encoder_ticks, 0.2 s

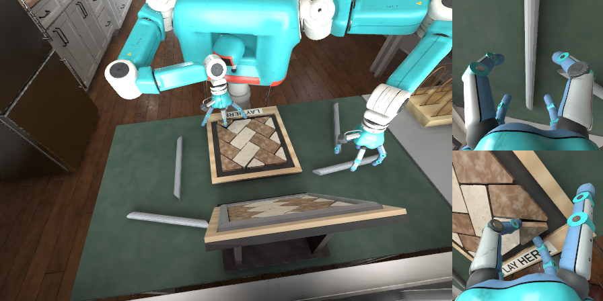R joints 75 23 -81 128 -122 89 99, 278 -3 43, 20 15 -97, -92 -32 -24, 30, tips 0 -21 123, 88 0 115, 0 22 124, -82 0 118. L joints 52 97 -67 119 -98 64 -70, 378 463 55, 12 6 -99, -32 -94 -10, 97, tips 0 57 123, 54 0 123, 0 -53 123, -54 0 123. Torso joints 405. Base. Camera 832 152 629, -57 -16 -81, -21 98 -5
2905,2306,1130,3501,659,3060,3176,30,0,-21,123,88,0,115,0,22,124,-82,0,118,2637,3152,1283,3402,932,2781,1251,97,0,57,123,54,0,123,0,-53,123,-54,0,123,405,0,0,2048

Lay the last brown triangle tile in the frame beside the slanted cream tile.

2899,2304,1122,3493,648,3054,3172,15,0,-15,121,89,0,114,0,14,121,-82,0,118,2637,3152,1283,3402,932,2781,1251,81,0,51,123,42,0,123,0,-40,123,-41,0,123,405,0,0,2048
